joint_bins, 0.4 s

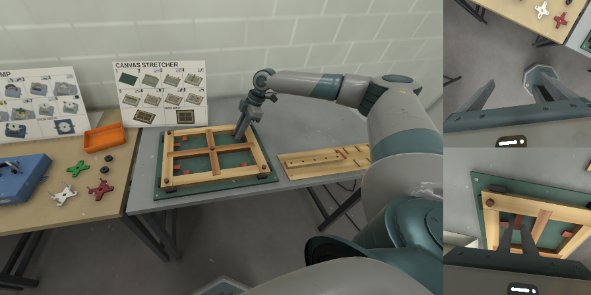R joints 84 59 -92 94 100 -69 135, 631 -347 38, 8 32 -95, -97 24 0, 22. L joints 119 83 -81 130 -60 115 -109, 340 433 302, 0 0 -100, 28 -96 0, 128. Torso joints 697. Base. Head -25 46. Camera 127 -34 565, 63 -29 -72, -42 -91 0

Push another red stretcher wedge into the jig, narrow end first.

141 115 111 131 109 113 147 37 129 127 129 127 129 129 129 255 126 128 128 128 128 128
